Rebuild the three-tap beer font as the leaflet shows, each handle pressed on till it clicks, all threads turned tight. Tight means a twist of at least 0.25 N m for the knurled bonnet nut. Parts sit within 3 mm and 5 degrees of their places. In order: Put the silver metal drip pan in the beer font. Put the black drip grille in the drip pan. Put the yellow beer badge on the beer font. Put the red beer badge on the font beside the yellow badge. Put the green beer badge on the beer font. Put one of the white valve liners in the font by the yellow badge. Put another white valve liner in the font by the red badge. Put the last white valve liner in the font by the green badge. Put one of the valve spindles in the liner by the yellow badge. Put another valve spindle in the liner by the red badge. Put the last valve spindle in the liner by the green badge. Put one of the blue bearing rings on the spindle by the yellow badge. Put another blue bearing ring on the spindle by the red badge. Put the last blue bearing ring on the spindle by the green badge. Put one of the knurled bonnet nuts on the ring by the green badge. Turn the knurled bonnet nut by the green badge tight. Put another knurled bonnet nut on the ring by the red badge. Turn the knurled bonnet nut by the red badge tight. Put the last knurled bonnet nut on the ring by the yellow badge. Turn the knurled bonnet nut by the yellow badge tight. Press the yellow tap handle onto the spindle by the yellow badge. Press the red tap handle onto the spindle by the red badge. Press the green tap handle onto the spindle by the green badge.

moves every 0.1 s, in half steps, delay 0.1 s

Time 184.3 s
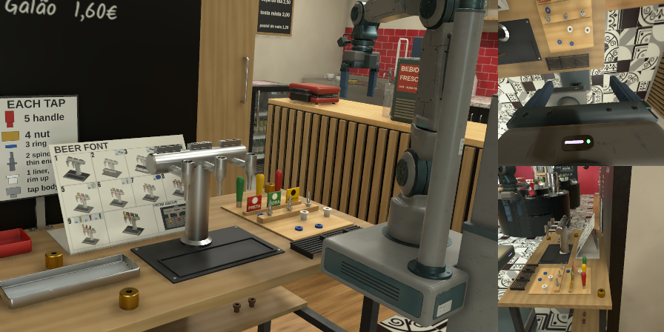C514 R585540635500600501579499561110e610478550

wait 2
R500502500e500492500
Re500484500
Re500476502
Re500470502
Re499464502
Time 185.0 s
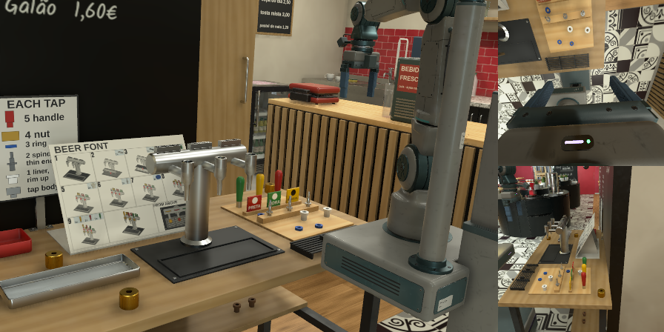C514 R585540635500600501579499561110e610476550

Re499462504
Re500460506
Re500460506
Re500460506
R500500500e500464506
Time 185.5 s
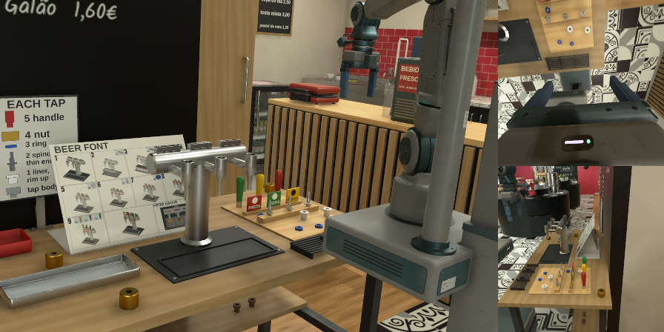C514 R585540635500600501579499561110e609465552

Re500468506
Re500474506
R500498500
Re499490502
hold
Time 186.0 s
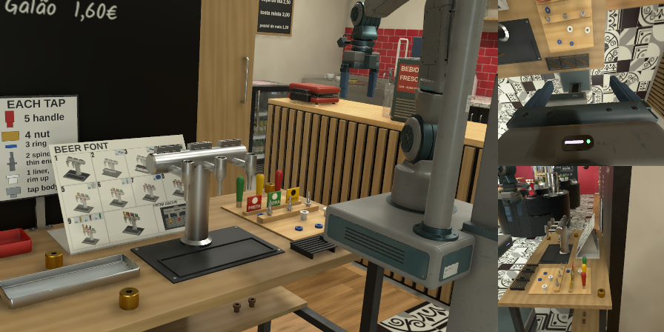C514 R585540635500600501579499561110e609458553

hold
hold
hold
B498500502
B491500511
B480500525
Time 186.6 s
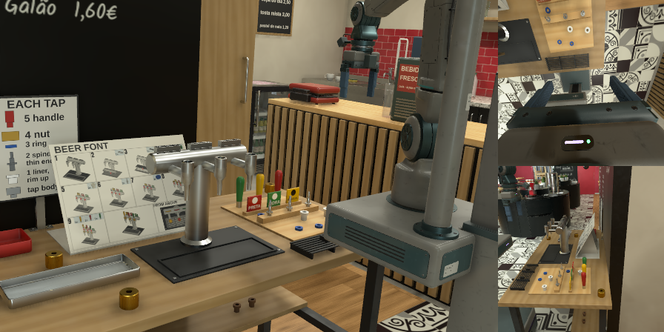C514 R585540635500600501579499561110e609457553

B468499541
R501498496 B457498554
B449497564
B443496569
B440496573
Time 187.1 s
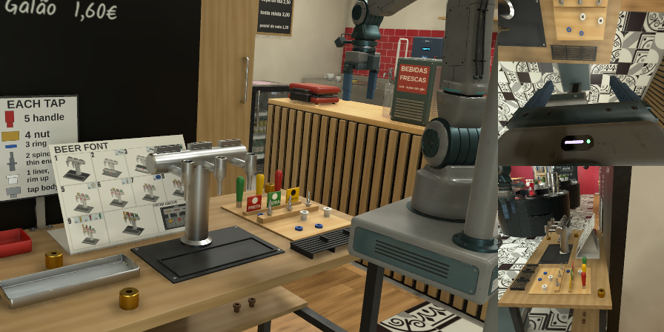C514 R582540614500600501569499573110e619457538

B440496573
R500500500 B442496570
B446496565
R500500500 B453497556
R500500502 B462498544
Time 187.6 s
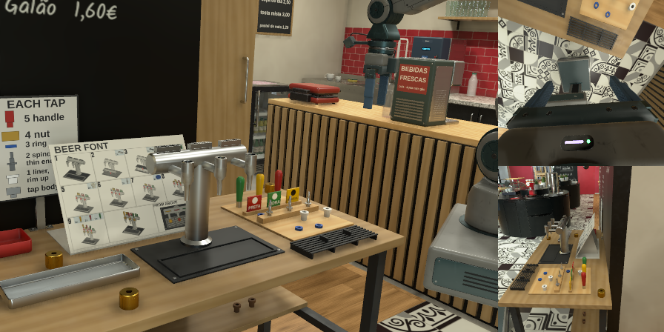C514 R586540579500600501547499588110e642457515

B473499531
B485499517
R499500502 B497499508
B510500510
B522500522
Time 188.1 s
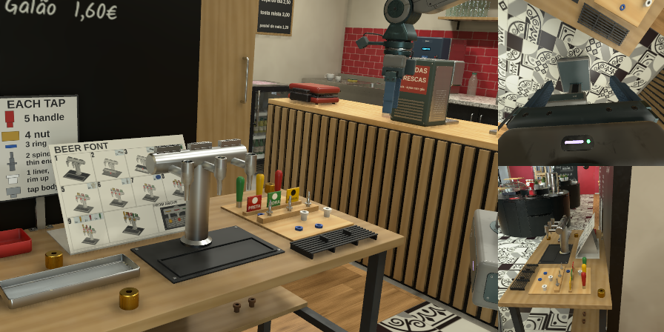C514 R590540565500600501537499593110e652457508

B534501537
B544502549
B553503559
R496502499 B559503563
B563504567
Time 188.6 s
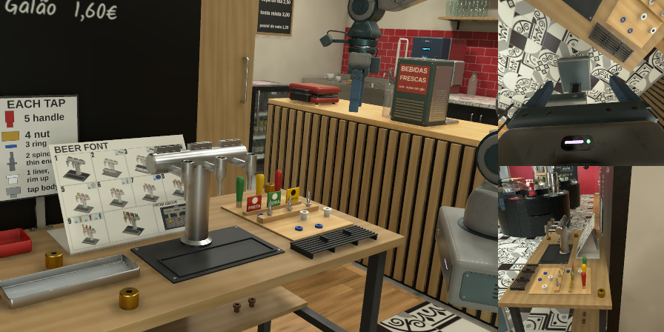C514 R564540560500600501525499597110e633457512

B565504569
B565504569
B563504565
B558504560
R502498500 B550503552
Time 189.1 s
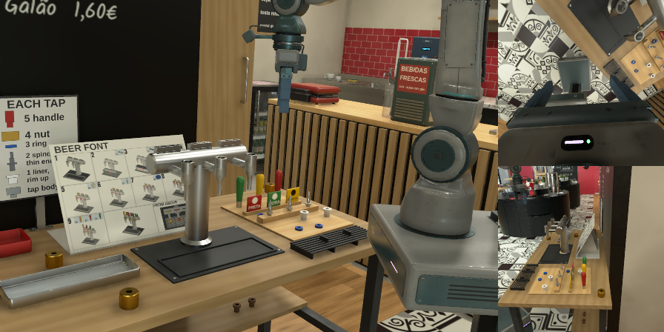C514 R519540542500600501500499600110e598457511

B541502541
B531502530
B519501518
R502500501 B507501506
R505498503
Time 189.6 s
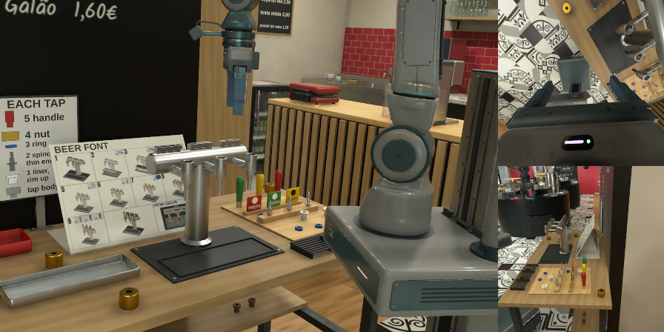C514 R495540525500600501485499599110e579457507

hold
hold
hold
hold
hold
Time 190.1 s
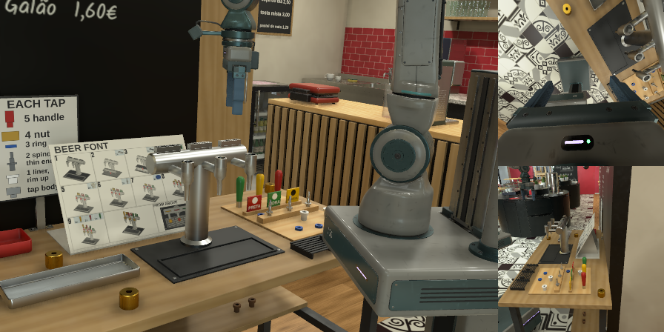C514 R496540526500600501486499599110e579457507

hold
R477502498500498500460 B500500500
R452506498500496500460
R425526496500492500460
R414544495500486500460
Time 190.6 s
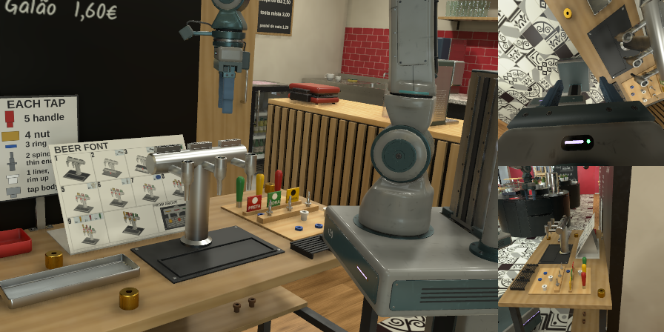C514 R489541525500600501484499599070e574457509

R410556496500482500500
R412560495500480500500
R412564495499478502500
R414566495499478502500
R417568496500478502500
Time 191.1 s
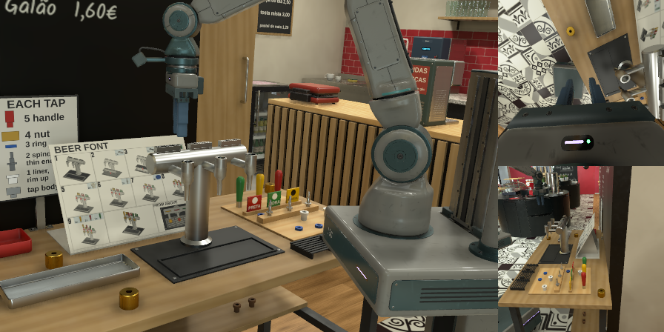C514 R465556524500600500466500594030e549464517

R419570496500476500500
R419572496500476500500
R420574495500478502500
R422574495500480502500
R424576494499480502500
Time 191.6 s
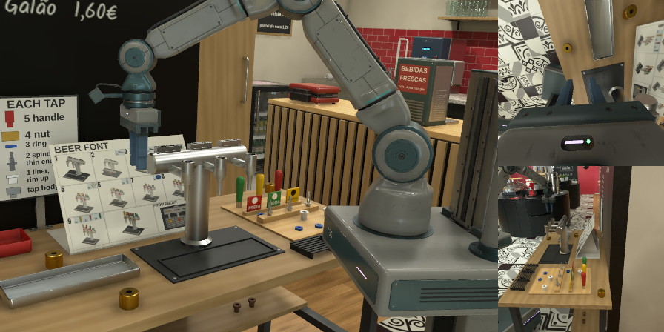C514 R444575524501600500448500585030e525478523

R429580497500482502500
R434582498500486502500
R442582498500492502500
R454578499
R471562499
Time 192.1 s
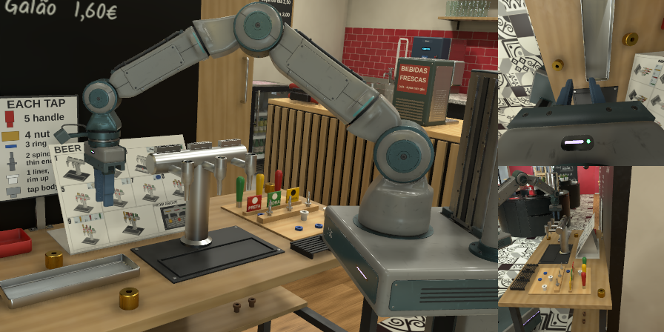C514 R426597523501600500438500578030e506498524

R485544498
R494522500
hold
hold
hold
hold
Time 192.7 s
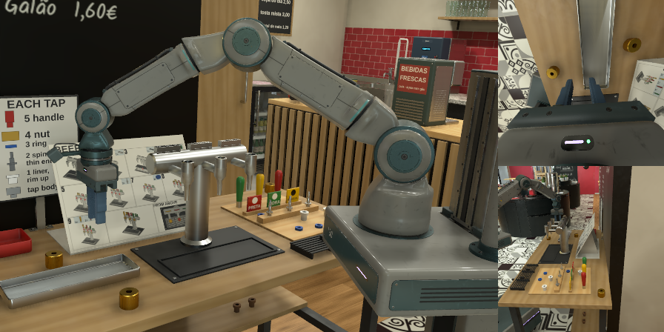C514 R423605523500600501438500578030e501506524

R490520494
R480544485
R467568475
R460580471
R459586469
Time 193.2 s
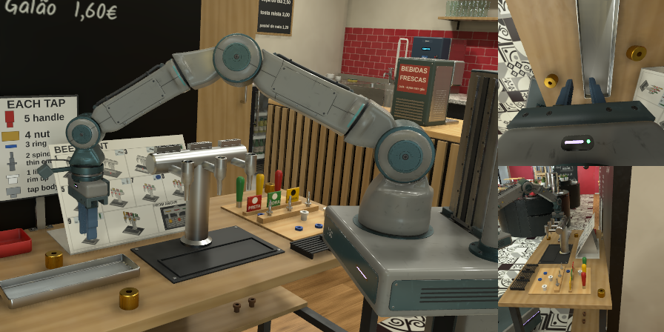C514 R418615519500600500437500578030e497513522

R460584471
R467576475
R475566482498500500500
R485556491
R493552496
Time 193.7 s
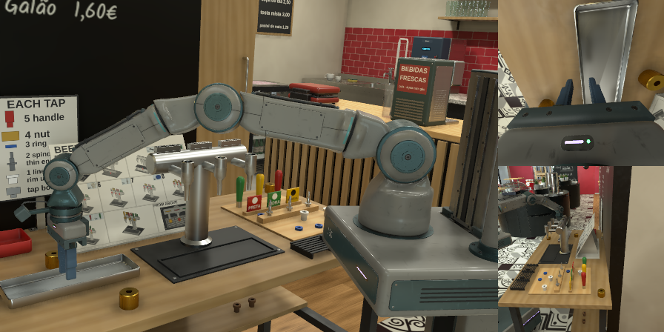C514 R409636513501600500437500578030e489538516

R497544497
R500536498
R500520502
hold
R500500500
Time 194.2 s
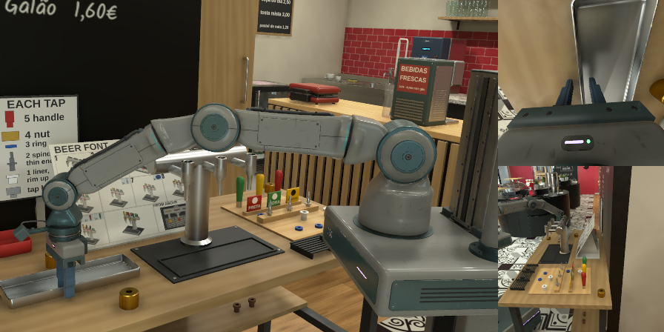C514 R408645513500600500437500578030e488548515

R500500500500500500469
hold
hold
hold
hold
hold
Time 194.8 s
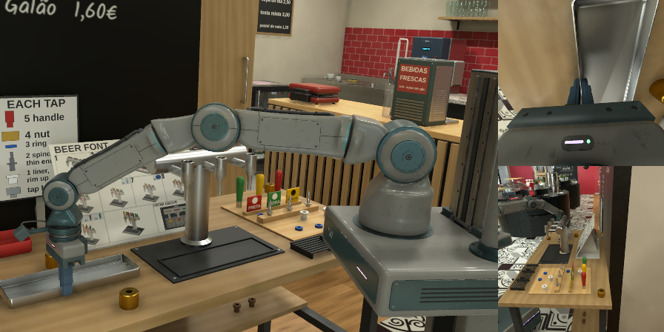C514 R408645513500600500437500578002e488548515

R509478502
R522458505
R549448513
R581454519502500501500e529374532
R597460525
